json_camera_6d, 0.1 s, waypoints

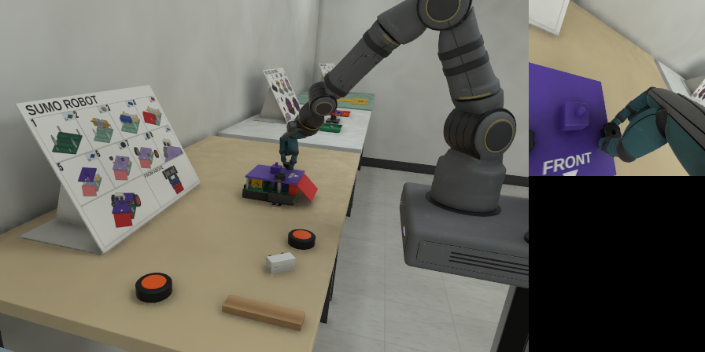R 65 -33 1044, -5 95 31, -49 -29 82, 11, tips 14 23 104, 13 55 105, 6 38 53. Base. Camera 378, 5 -95 -32
{"arm": {"position": [0.065, -0.033, 1.044], "rotation": [-0.869, 0.114, -0.481, -0.492, -0.292, 0.820], "gripper": 0.011, "thumb": [0.014, 0.023, 0.104], "index": [0.013, 0.055, 0.105], "middle": [0.006, 0.038, 0.053]}, "base": [0.000, 0.000, 0.000]}

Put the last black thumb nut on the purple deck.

{"arm": {"position": [0.063, -0.034, 1.045], "rotation": [-0.893, -0.181, 0.412, 0.448, -0.267, 0.853], "gripper": 0.000, "thumb": [0.019, 0.049, 0.094], "index": [0.017, 0.032, 0.096], "middle": [0.006, 0.038, 0.053]}, "base": [0.000, 0.000, 0.000]}
